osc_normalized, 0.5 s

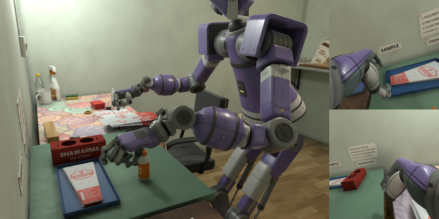R 530 -276 111, 34 69 -64, 94 -20 29, 0, tips 21 44 80, 17 47 124, 6 43 74, -10 40 67. L 612 298 108, 46 -18 -87, -86 -31 -40, 38, tips 15 -10 114, 15 -83 115, 6 -43 74, -10 -40 66. Base. Camera 675 989 458, -27 -92 -27, -96 29 -1

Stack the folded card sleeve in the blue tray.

[0.000, 0.000, 0.000, 0.000, 0.000, 0.000, 1.00, 0.000, 0.000, 0.000, 0.000, 0.000, 0.000, 0.000, 0.000, 0.000, 0.000, 0.000, 0.000, -0.178, 0.005, 0.138, -0.060, -0.283, 0.115, 0.20, 0.000, 0.000, 0.000, 0.000, 0.000, 0.000, 0.000, 0.000, 0.000, 0.000, 0.000, 0.000, 0.000, 0.000, 0.000]
